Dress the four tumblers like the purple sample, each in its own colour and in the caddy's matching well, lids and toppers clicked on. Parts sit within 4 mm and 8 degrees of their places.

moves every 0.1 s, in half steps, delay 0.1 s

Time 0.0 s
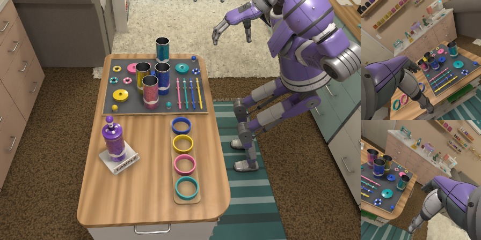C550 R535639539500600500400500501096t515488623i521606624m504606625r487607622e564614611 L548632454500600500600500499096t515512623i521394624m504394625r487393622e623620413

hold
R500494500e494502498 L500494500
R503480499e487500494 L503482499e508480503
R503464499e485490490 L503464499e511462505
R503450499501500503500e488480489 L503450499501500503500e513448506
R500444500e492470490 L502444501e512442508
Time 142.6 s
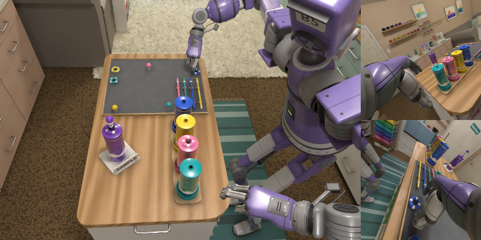C550 R524704505500600500479500402029t516516607i516578607m506544574r490540566e595633540 L542657318471591531588538472085t515504624i524403625m507403625r490460566e649619300

R512534486
R509542490
R502536497e490510501
R500522500
R500506500
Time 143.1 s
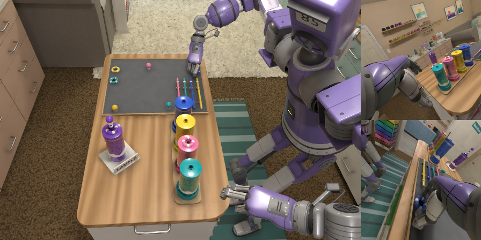C550 R526712503500600500479500402029t516516607i516578607m506544574r490540566e593635540 L542657319471591531588538472085t515504624i524403625m507403625r490460566e650618300

hold
hold
Rt500502500i500497501
Rt500505500i500495501
hold
Rt501504500i501495500
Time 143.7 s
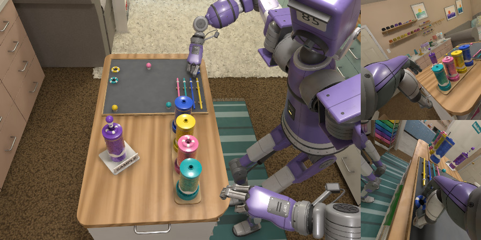C550 R526712503500600500479500402024t516520607i516574608m506544574r490540566e593635540 L542657318471591531588538472085t515504624i524403625m507403625r490460566e649618300

Ri501495500
Rt500499500i500499500
Rt499501499i500498499m500500498r500500498
Rm500500497r500500497
R500500500t500504499i500496499m500500497r500500497
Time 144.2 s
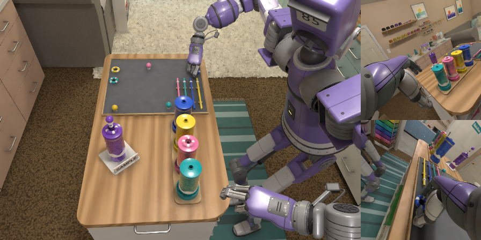C550 R526712503500600500479500402022t516521606i517572607m506544572r490540564e593635540 L542657318471591531588538472085t515504624i524403625m507403625r490460566e649618300

R500488500m500500497r500500497
R498472496m500500497r500500497
R490452476500502500500m500500497
R480440455500504500500m500500497r500501498
R473436436498506499500
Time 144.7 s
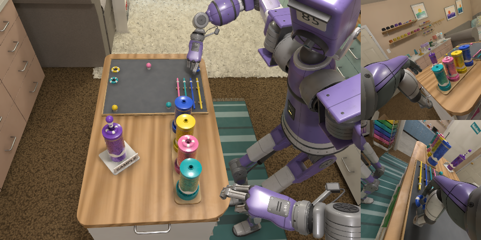C550 R524703499500600501477500403021t516521606i517572607m506544567r490541560e594634540 L542657319471591531588538472085t515504624i524403625m507403625r490460566e649618300

R469438424498506499500
R467442417500506500500
R468446416500508500500
R472450413500508500500
R473450412500508500500
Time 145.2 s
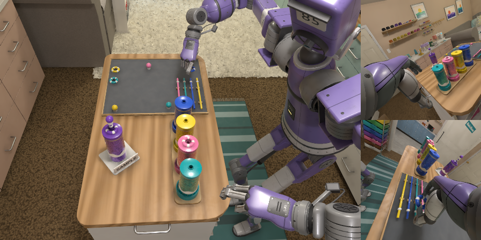C550 R516688477500600501471501404021t516521606i517572607m506544566r490541559e582633540 L542657318471591530588537472085t515504624i524403625m507403625r490460566e649618300

R475450408499508502500
R478450408497508501500
R481452410498508499500
R481452407500508500500
R482458406500508500500
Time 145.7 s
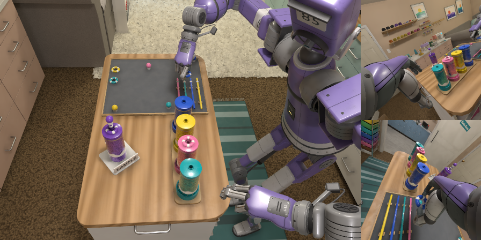C550 R510675453500600501465501406021t516521606i517572607m506544566r490541559e562632534 L542657319471591530588537472085t515504624i524403625m507403625r490460566e649618300

R485464401499510502500e414484456 L500500500
R488474400499510502500e417480449
R491478400500510500500e417478441
R494488405498508499500
R498494414497508501500
